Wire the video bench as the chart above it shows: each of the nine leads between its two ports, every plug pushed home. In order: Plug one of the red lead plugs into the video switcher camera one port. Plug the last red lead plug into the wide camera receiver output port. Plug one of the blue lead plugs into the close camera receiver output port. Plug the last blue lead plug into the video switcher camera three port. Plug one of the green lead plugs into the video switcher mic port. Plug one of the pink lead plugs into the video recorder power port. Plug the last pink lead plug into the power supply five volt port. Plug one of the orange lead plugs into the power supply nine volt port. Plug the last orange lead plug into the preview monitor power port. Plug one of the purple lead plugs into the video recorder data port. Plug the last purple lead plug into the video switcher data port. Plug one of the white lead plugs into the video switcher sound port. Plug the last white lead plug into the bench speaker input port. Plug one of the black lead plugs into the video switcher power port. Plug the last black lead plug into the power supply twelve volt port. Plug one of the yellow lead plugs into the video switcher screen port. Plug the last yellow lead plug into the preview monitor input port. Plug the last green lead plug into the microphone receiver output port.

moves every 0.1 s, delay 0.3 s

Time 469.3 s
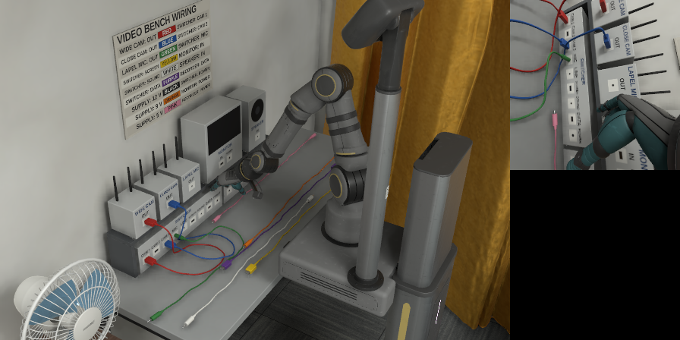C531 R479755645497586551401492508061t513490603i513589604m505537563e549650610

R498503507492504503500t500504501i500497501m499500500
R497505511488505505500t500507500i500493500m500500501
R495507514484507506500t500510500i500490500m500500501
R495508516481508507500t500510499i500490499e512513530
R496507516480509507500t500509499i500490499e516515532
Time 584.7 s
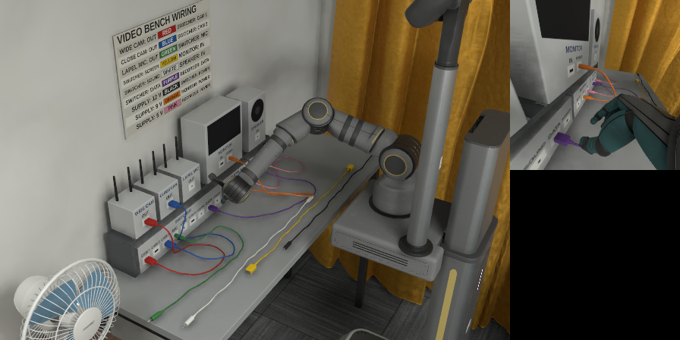C531 R479763646450578539562500579015t513520604i513559605m505537561e544691644

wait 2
Rt500497501i500504501
Rt500488502i499514501
Rt500478501i500524500
Rt500475498i500524497
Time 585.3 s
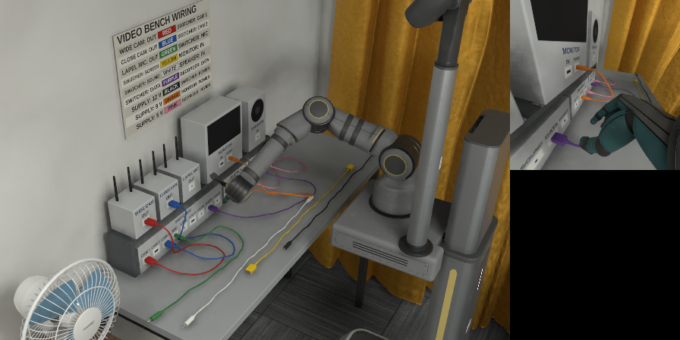C531 R480762645451578539562500579015t513520604i513559605m505537562e545690645

Rt501481497i501516497
Rt500489498
hold
hold
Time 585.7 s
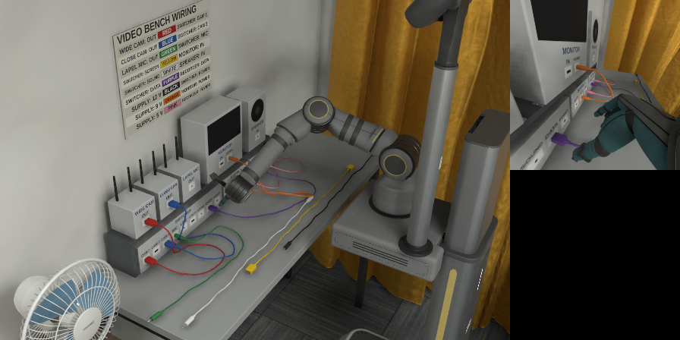C531 R480762645451578539562500579047t512500606i512582606m505537562e545690645

R500499497500498500500t500502501i500498501
R498499492500495500500t500506502i500494502
R496498483500491500500t500506501i500498500
R493498476500487500500t500506500i499495500
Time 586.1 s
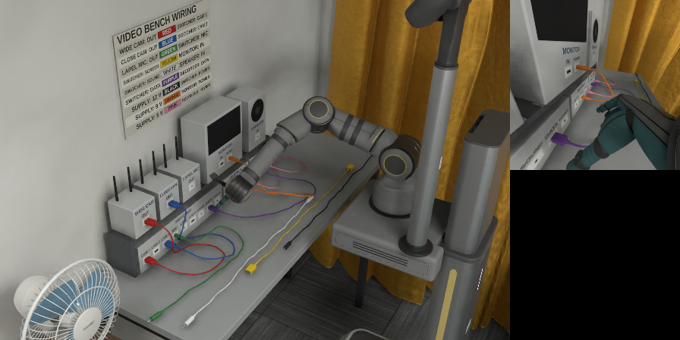C531 R480762645451578539562500579061t513489603i513589604m505537562e545690645

R491497468500483500500t500507496i499491493
R489497462500480500500t500509491i500491490
R489497459500478500500t500511487i501493488
R489497458500478500500t500510489i501493490
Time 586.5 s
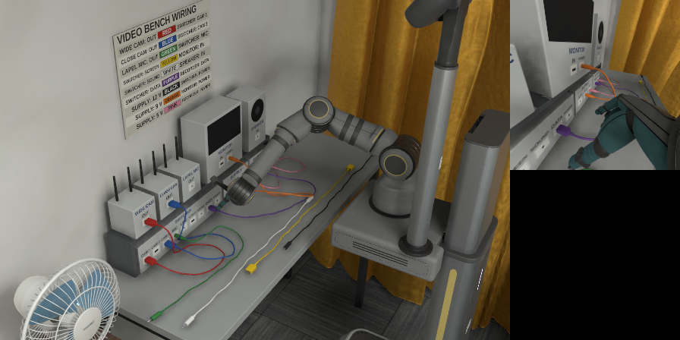C531 R478762640447578534554500584051t513496605i513583606m505537562e544689643

R490497457500478500500t501511494i501490495e498498490
R491497456499478500500t501510498i501490498
R492498454499478500500t501510499i500494499
R493498453500478500500i501494500
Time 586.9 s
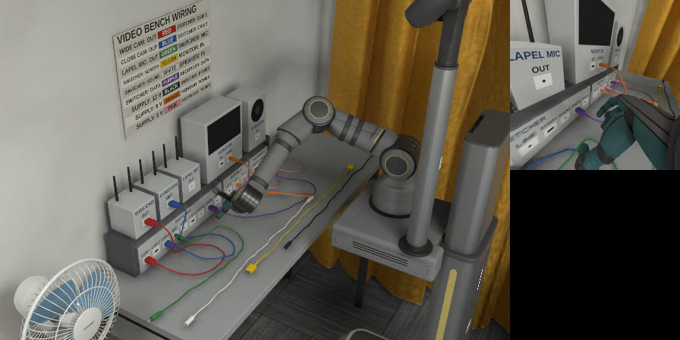C531 R474761626441578520532499595032t513509593i513570594m505537562e543687639

R494499452500478500500t500501500i500499499
R495499452500477500500t499497500i500496499m500500499
R495499452500477500500t500498500i500497500m500499500
R495499452500477500500t500502500m500500501e497503489
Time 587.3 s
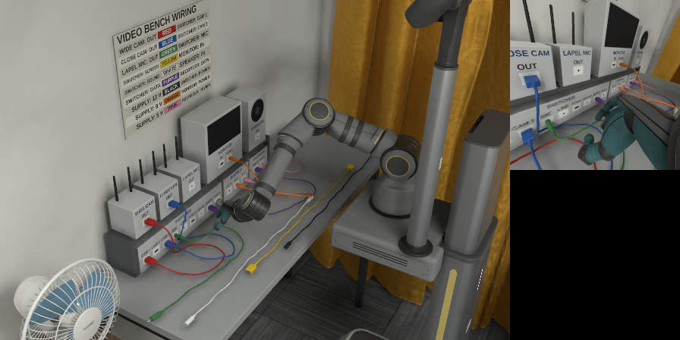C531 R471760609438578504506500600015t514521590i514560592m505537562e542687634

R495500453499478500500t500503499i500498499m500500501
R495502453499478500500t500501500i500499500
R495504456499478500500t500501500i500498500
R495508458500478500500t501504499i501495499m500500498
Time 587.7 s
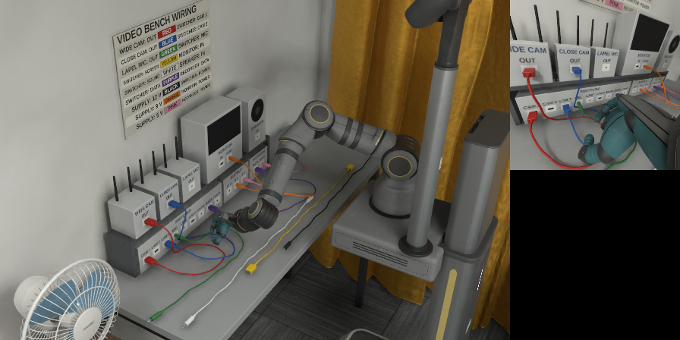C531 R469760591439578487478499598014t514520591i514556591m505536562e541687629

R495511462500478500500t501501500i500501500m499500500
R495514463500478500500m500500501
R495516464499477500500t500499501m500500501
R494517466499478500500
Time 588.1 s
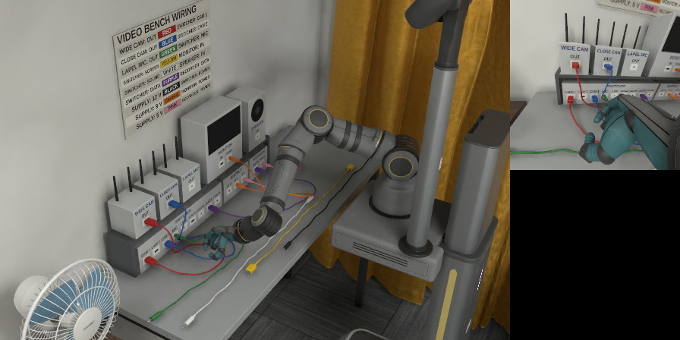C531 R467762574445579471453500588010t514522590i515554591m505537562e540689625

R494518467500478500500
R495518469500480500500
R496518475500483500500e496518494
R497517482499487500500
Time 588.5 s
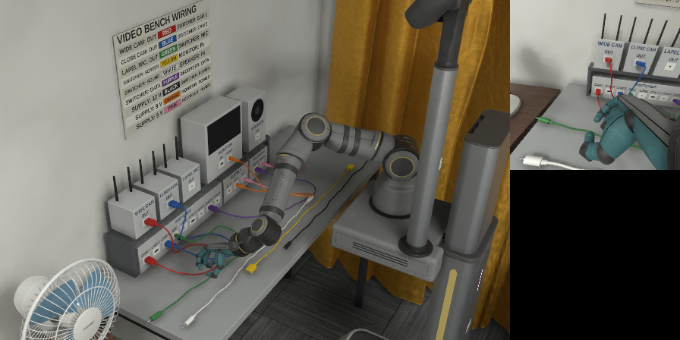C531 R465768560455579458431500572011t515523591i515556591m505537562e539693622

R498514490
R499510495499496500500
R500505499
hold
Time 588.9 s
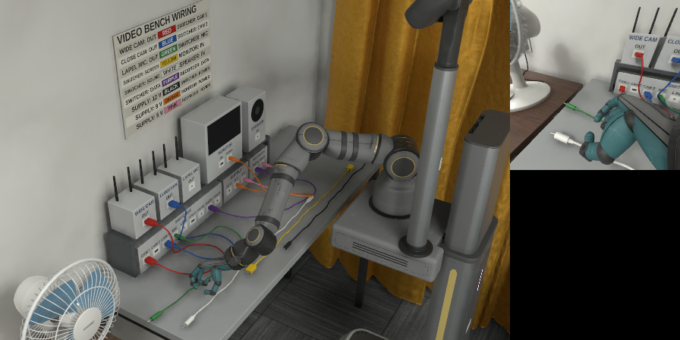C531 R464774550465579449417500556011t515523591i515556591m505537562e537699619

hold
hold
R499502499
R497504496
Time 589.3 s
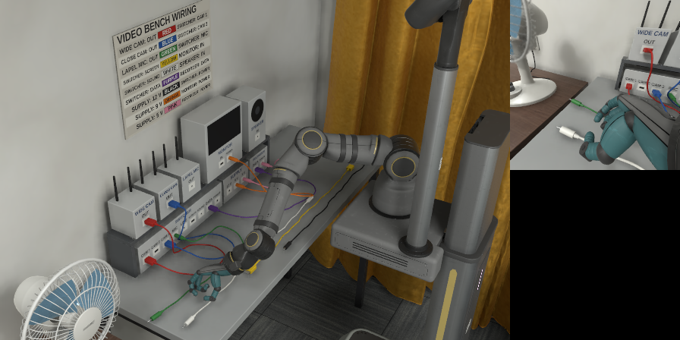C531 R464777549467579448415500553011t515523591i515556591m505537562e537701619

R494508490
R491512487
R489515484
R489515484
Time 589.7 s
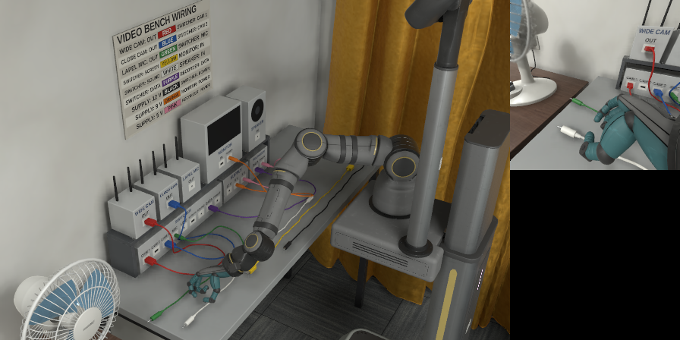C531 R463778548467579448415500553011t515523591i515556591m505537562e537702618

R490514486
R493513489
R496512493
R498510496
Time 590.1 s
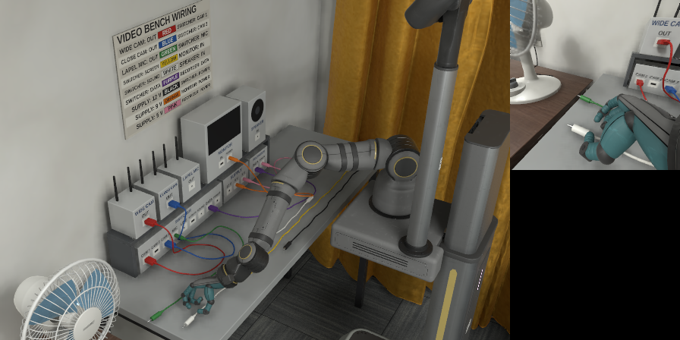C531 R459783542468579448415500553011t515523591i515556591m505537562e537708611

R499507498
R499505500
hold
hold
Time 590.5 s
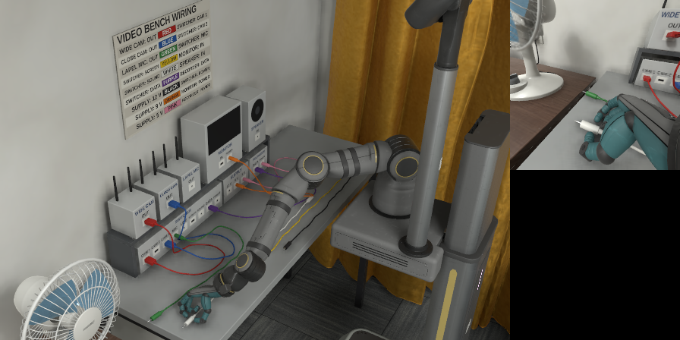C531 R457787539467579448415500553011t515523591i515556591m505537562e538713606

R500500500
Rt500505500i500495501
hold
Ri500495500
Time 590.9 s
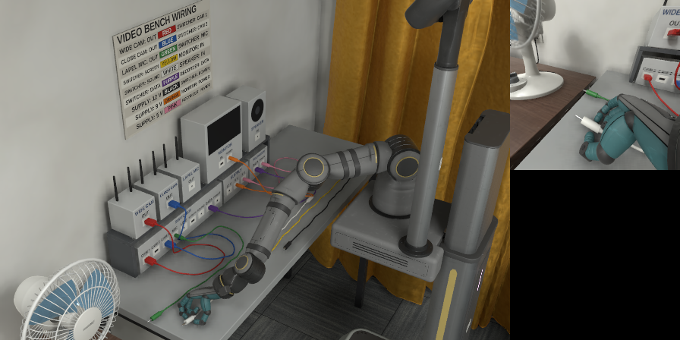C531 R457788539467579448415500553011t515523591i515556591m505537562e538714605

Ri501494500
Rt500501500i501494500
Rt500502499i500499499
Rt500501498i500497497
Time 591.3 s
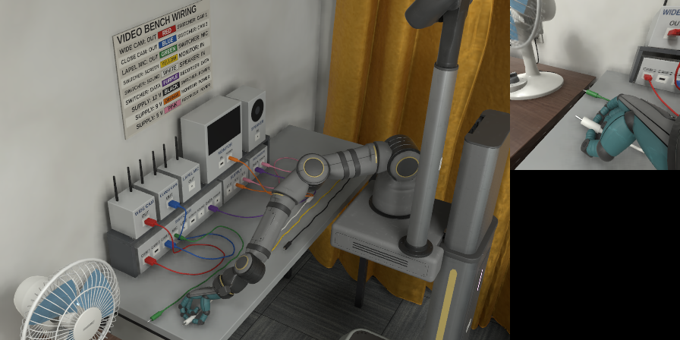C531 R457788539467579448415500553004t515527591i515551592m505536561e538714605

Rt501504497i501494496m500500498
Rt501507496i502491495m500500497
hold
Rt501506498i501494498m500500497
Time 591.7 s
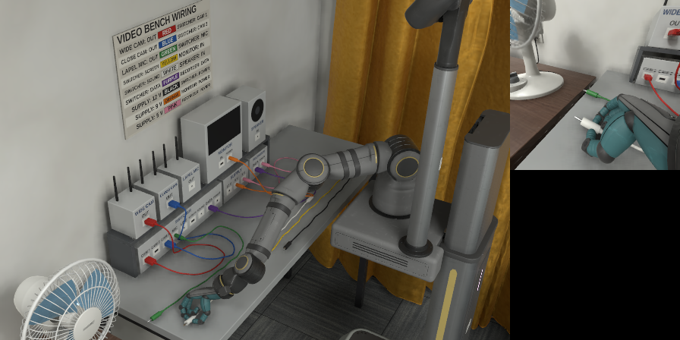C531 R457788539467579448415500553003t514527590i515549591m505536561e538714605

hold
Rt500504499i500497499m500500497
hold
Rm500500498
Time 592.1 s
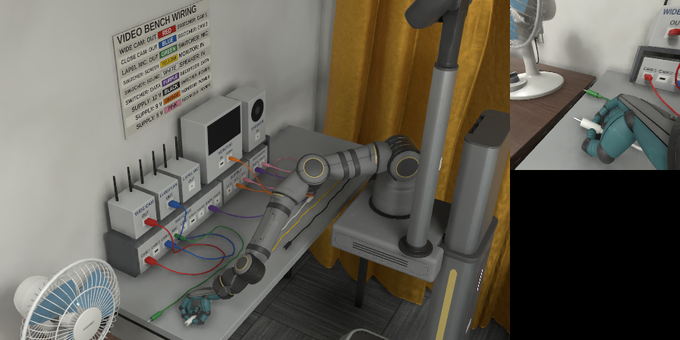C531 R457789539467579448415500553002t515527590i516547591m505537558e538714605

Rt501504498m500501498
hold
hold
R500497501i501495498
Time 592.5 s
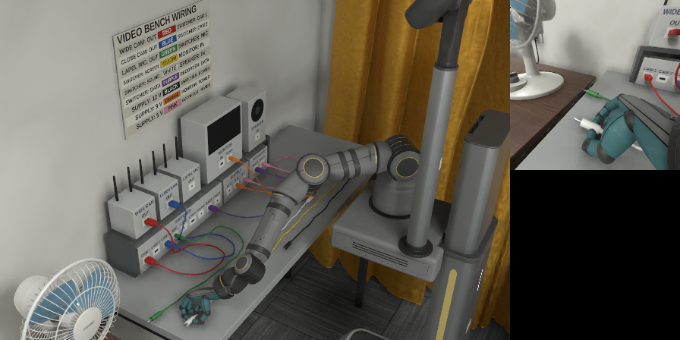C531 R457789539467579448415500553002t514527590i515548592m505537555e538714605

R500494501t501505498m500500499
R500489501t501506498i501494498
R500482500
R499472499
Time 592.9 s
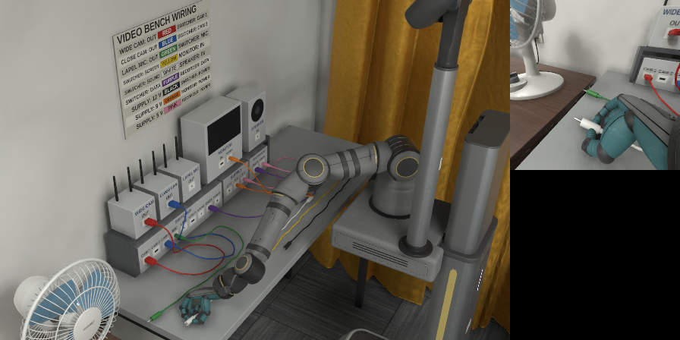C531 R457788539467579448415500553003t515527590i515548592m505538554e538714605

R497461498
R495450496
R495441494i501494496e501473505
R494437494i501494497
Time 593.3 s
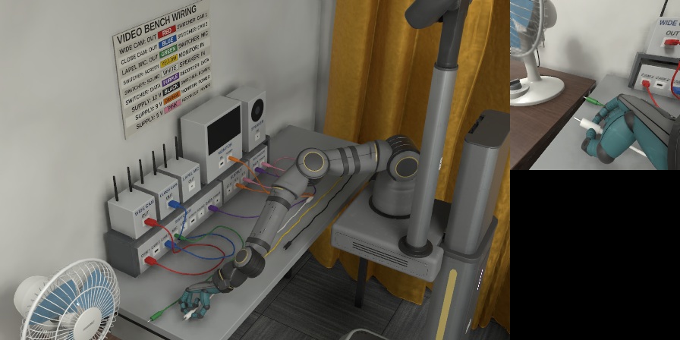C531 R457781539467579448415500553002t515527590i515547592m505538553e538710606

R493435494
R493434494
R493434493
R494434495
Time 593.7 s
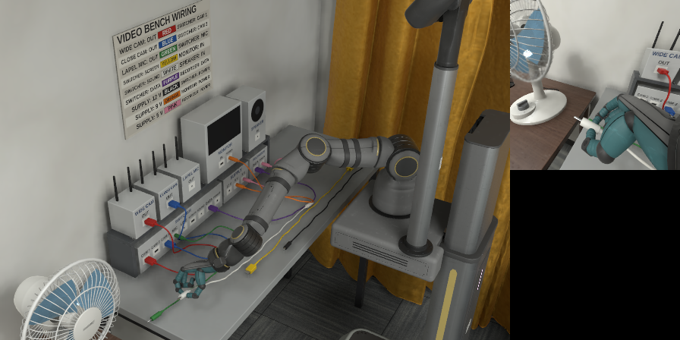C531 R455761537467579448415500553002t515527590i515547592m505538553e538701608

R494437497500501500500
R495447506500504500500
R497459517500508500500
R500476532500513500500
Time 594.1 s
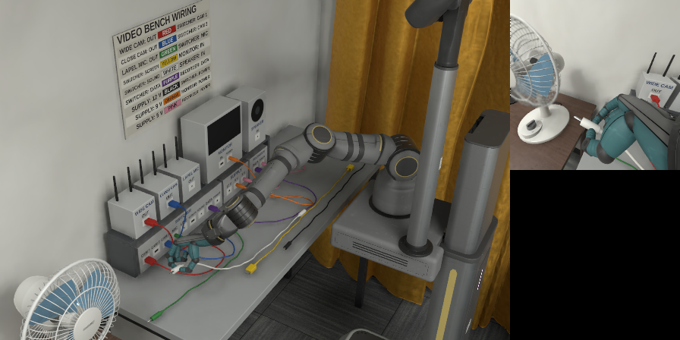C531 R452738534467579448415500553002t515527590i515547592m505538553e540692607

R501489546500517500500e502485522
R503501556500521500500
R504507561500522500500t500507497i501493496
R506512561500523500500t501508496i502492495
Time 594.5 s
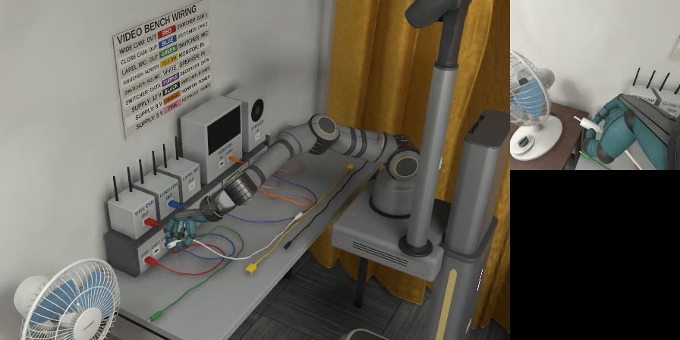C531 R451725541462579452422500562002t515527590i515547592m505538553e542686608

R508517560500523500500t501510496i502491495
R510523557501524500500t501511495i502490494
R513529555501524499500t501512494i501489493
R515533552500524499500i501488493
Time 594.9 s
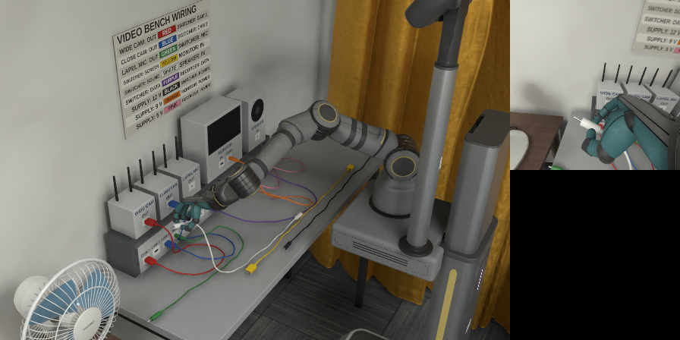C531 R452728562450578463440500580002t515528590i516547592m505538553e543681618

R518534551500523499500t502512495
R521533550500523500500t503511495e498506513
R524532550501523500500
R527531548501524500500
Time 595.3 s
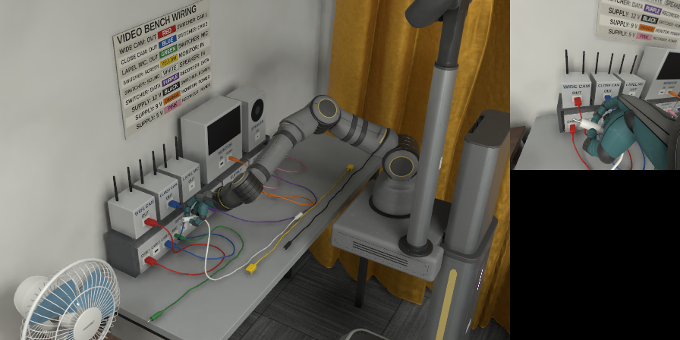C531 R456738581442579478466500594001t514528590i517547592m505538553e544679623

R528531548500524499500
R527530548500524499500
R525531549500523499500
R519532549500523500500
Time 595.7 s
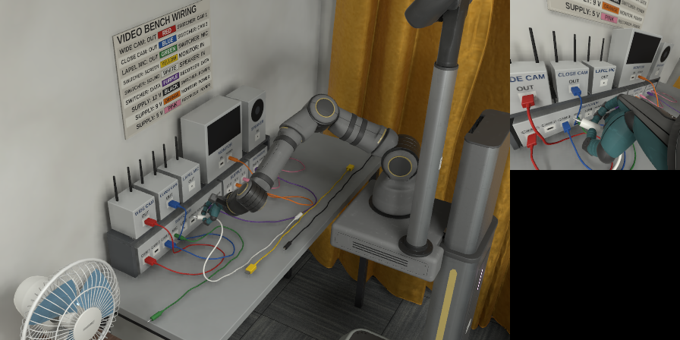C531 R465749598438578496493500600001t515528590i517547592m505538553e544681628

R513534550500523500500t503510496i501490494
R506534550500523500500t502506498i500493496e492527511
R501535550500523500500t502505498i501495497
R497534546500520500500i501495497
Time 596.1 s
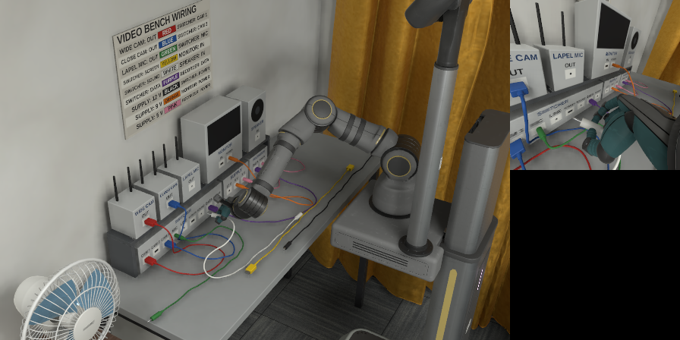C531 R473760616440579513521500598001t515528590i517547592m505538553e543683632

R493532540500516500500
R489528532500511500500t500507497i501493496
R486524524500507500500t500508496i502492495
R485517517t500509496i502491495
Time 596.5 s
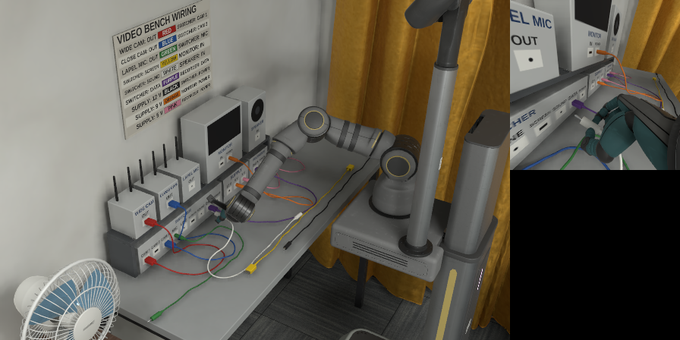C531 R473773633445579528546500589002t516527590i516547592m505538553e541693636

R487512512t501511495i502490494
R491506508t501512494i501489493
R494503504t501508497i501492496
Rt500505498i501495498
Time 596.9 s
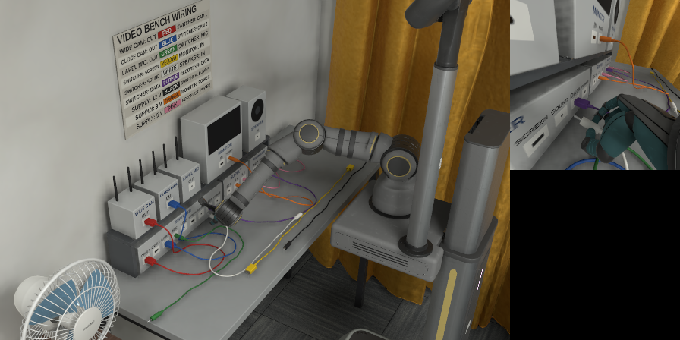C531 R468781642448579533553500585002t516528590i517547592m505538553e538703635

hold
Ri500494497
hold
hold
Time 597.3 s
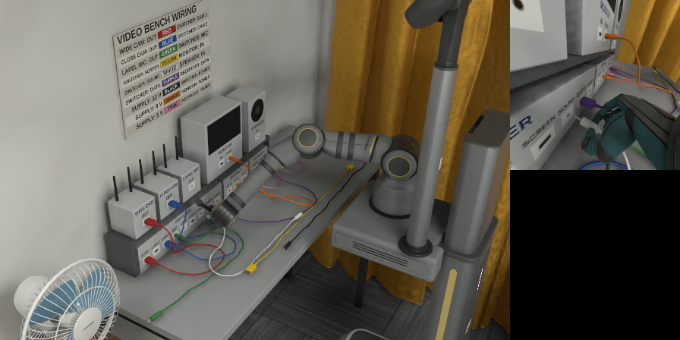C531 R466782643448579533553500585002t516528590i516547592m505538553e538706634

R499498501497500495500
R498497502494499491500
R496496503492499487500
R496496504492498488500
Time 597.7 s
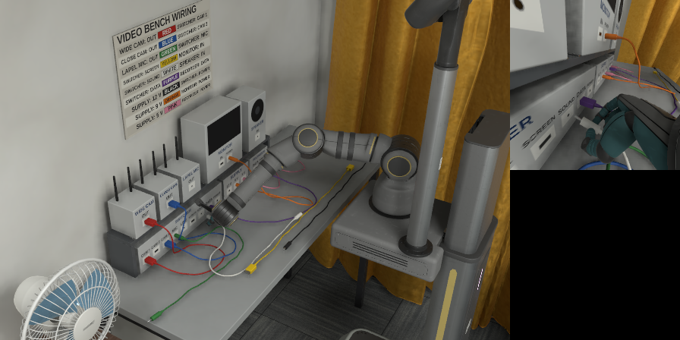C531 R466782643448579533553500585002t516527590i515547592m505538553e538706634

R495497504495499491500
R495498504
R496499503
R496499503
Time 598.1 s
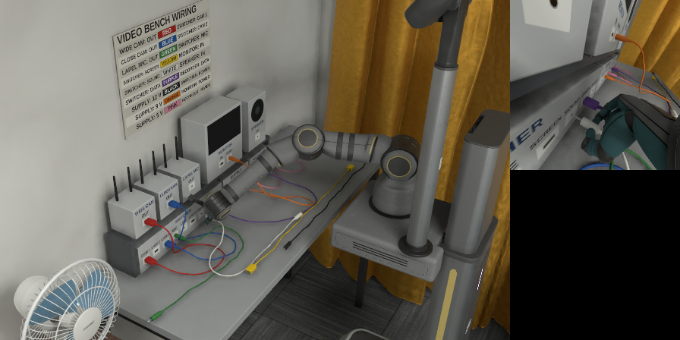C531 R465781643459588525552500585002t516527590i515547592m505538553e538707634

hold
hold
hold
R499500502500499501500t501507497i502493496
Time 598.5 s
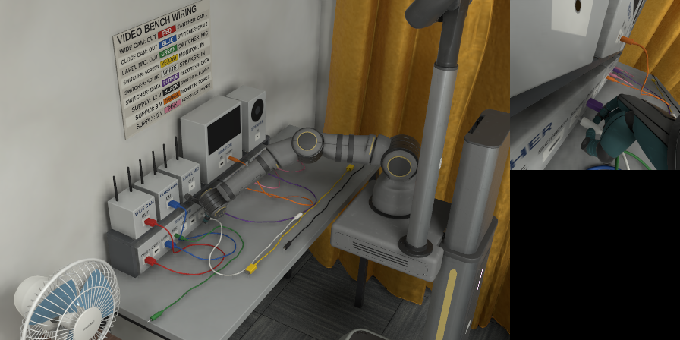C531 R463781644462589524552500585002t516527590i515547592m505538553e538708632

R498500502t501510496i502490494
R497499503501499502500t501512495i502489493
R496499503501499503500t501513494i502487492
R495499503501498503500t502514493i502486491
R495499503501498503500t502514492i502485490
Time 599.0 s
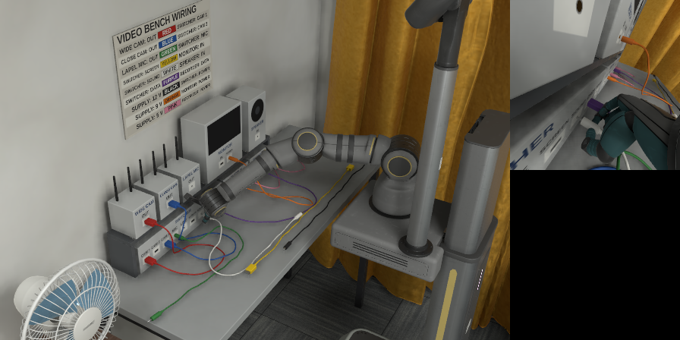C531 R463781644461589524551500586002t516528590i516547592m505538553e538708632

R495499503502498503500
R494499503i503486491
R493499504501499502500
R492499505
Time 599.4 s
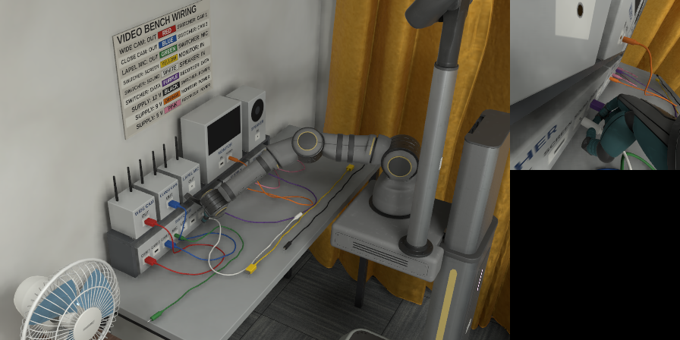C531 R462781645458587524550500587001t515529590i515547592m505538553e538708633

R492499505
R493500504
hold
hold
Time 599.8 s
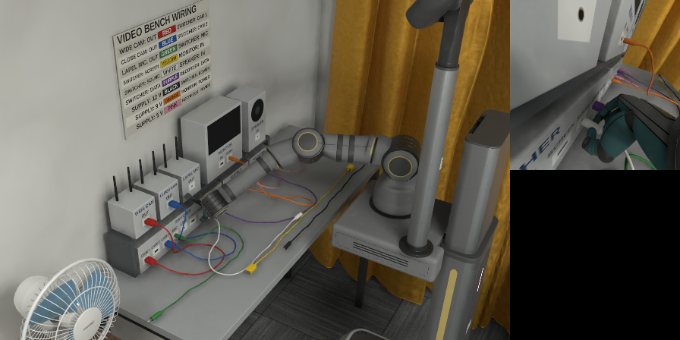C531 R461781646455586525549500587001t515529589i515547592m505538553e537709632

hold
R496499503t503512495
R497499502t502509497i502489494
R498499501t501503499i501496498
R499499501t500500499i499500500
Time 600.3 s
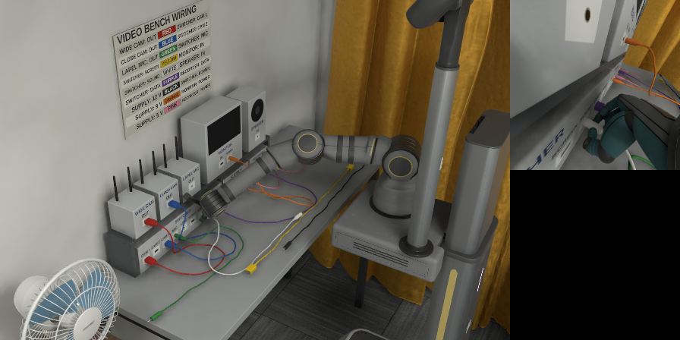C531 R460781646455586525549500587001t514529589i515548592m505538553e537709632

R500500500t500499500i498500500
R502500499
R503499498t501500500
R504497498t500496500i500503499
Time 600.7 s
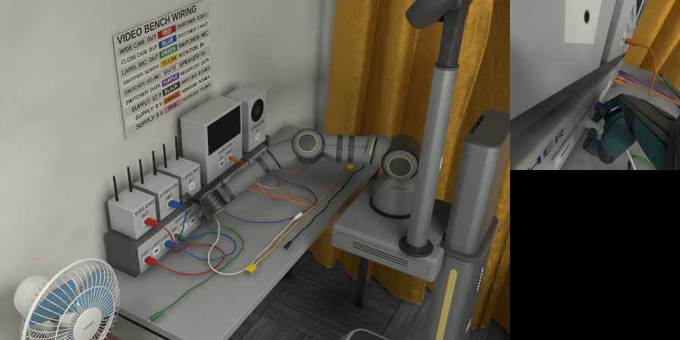C531 R460781646455586525549500587002t514529589i516549592m505538553e537709632

R505492497t500492500i499508498m500499504
R508487496t500494501i499508498m500500505
R511482495t500498501i499504500m500500505
R514478493t500501501i500500501m500500505
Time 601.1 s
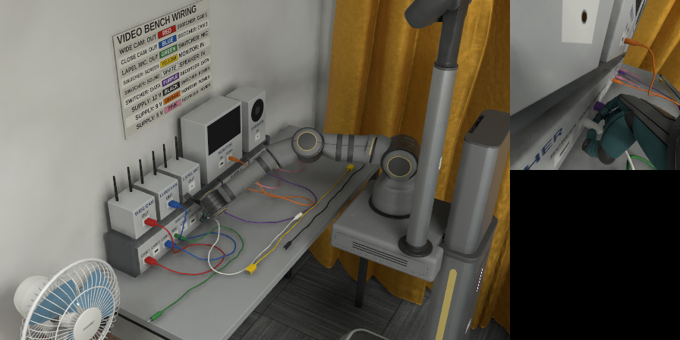C531 R460781645455586525549500587005t514527589i515551593m505538553e538708633

R516476491m500500504
R518476490i500499500m500500503
R519479489
R519483489
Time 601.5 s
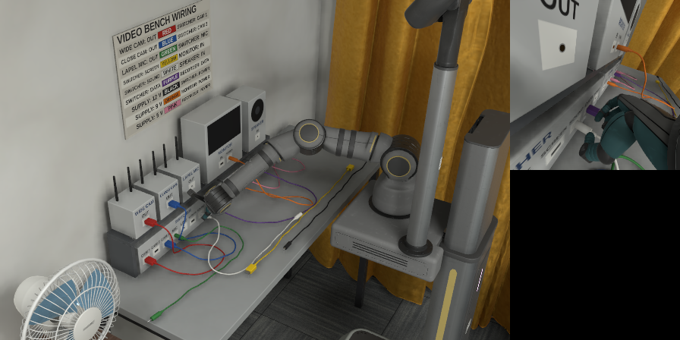C531 R464775643455586525549500587013t514522590i514558592m505537559e539702635

R516488491m500500501
R511492494
R506496497
hold
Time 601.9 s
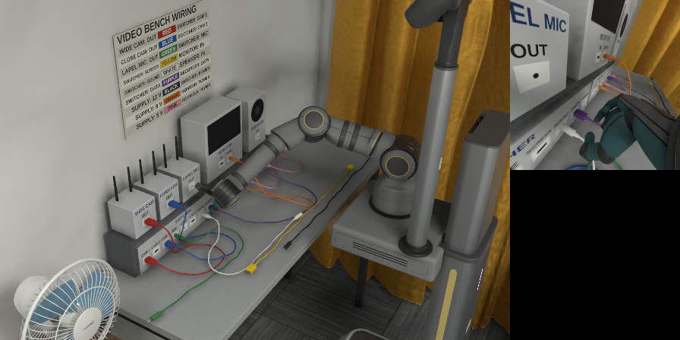C531 R470768639455586525549500587012t514522591i514557592m505537562e541693638

hold
hold
Rt500499501i500501502
Rt501494507i499507508
